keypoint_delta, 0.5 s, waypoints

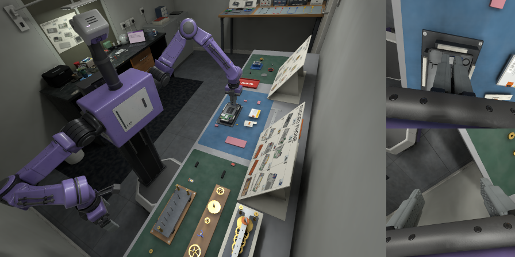R -410 659 232, 0 100 0, 62 0 -78, 94. L 156 748 934, 0 100 0, 88 0 -47, 8. Base. Camera 801, -10 71 70, 99 14 0

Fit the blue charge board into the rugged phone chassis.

R500500500 L500503500497500502505500497 B500500500
